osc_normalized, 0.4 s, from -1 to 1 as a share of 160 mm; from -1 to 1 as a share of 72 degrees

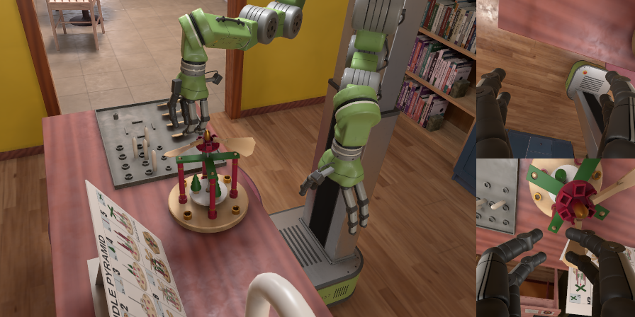R 568 153 283, 14 4 -99, -31 95 0, 29, tips 18 -24 146, 18 21 146, -18 21 146, -18 -22 146. L 334 499 236, 0 1 -100, 27 -96 0, 126, tips 18 74 147, 18 -74 147, -18 -74 147, -18 74 147. Base. Camera 810 1034 879, -32 -72 -61, -93 38 4

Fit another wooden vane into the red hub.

[-0.078, -0.494, -0.273, -0.010, 0.040, -0.058, 0.36, 0.001, 0.009, 0.006, 0.000, -0.007, 0.004, 0.000, -0.014, 0.001, 0.000, 0.011, 0.000, 0.002, 0.000, -0.001, 0.000, 0.000, 0.000, -1.00, 0.000, 0.000, 0.000, 0.000, 0.000, 0.000, 0.000, 0.000, 0.000, 0.000, 0.000, 0.000, 0.000, 0.000, 0.000]
